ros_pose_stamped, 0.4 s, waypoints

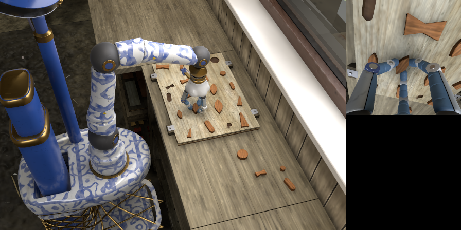R 429 54 833, 0 0 -100, 98 -20 0, 25, tips 0 -20 147, 17 11 147, -18 11 147. Base. Camera 90 -921 1943, 16 64 -75, 97 -25 0
pose: {position: {x: 0.4288, y: 0.0542, z: 0.8333}, orientation: {x: -0.774, y: -0.633, z: 0.000, w: 0.003}}
gripper: {position: 0.0249}
thumb: {thumb_x: 0.0000, thumb_y: -0.0201, thumb_z: 0.1471}
index: {index_x: 0.0171, index_y: 0.0110, index_z: 0.1470}
middle: {middle_x: -0.0178, middle_y: 0.0111, middle_z: 0.1467}
base: {forward: 0.0000, left: 0.0000, turn_left: 0.000}

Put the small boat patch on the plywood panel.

pose: {position: {x: 0.4289, y: 0.0544, z: 0.8393}, orientation: {x: -0.774, y: -0.633, z: 0.001, w: 0.002}}
gripper: {position: 0.0330}
thumb: {thumb_x: 0.0000, thumb_y: -0.0255, thumb_z: 0.1473}
index: {index_x: 0.0216, index_y: 0.0132, index_z: 0.1471}
middle: {middle_x: -0.0220, middle_y: 0.0133, middle_z: 0.1469}
base: {forward: 0.0000, left: -0.0001, turn_left: 0.000}
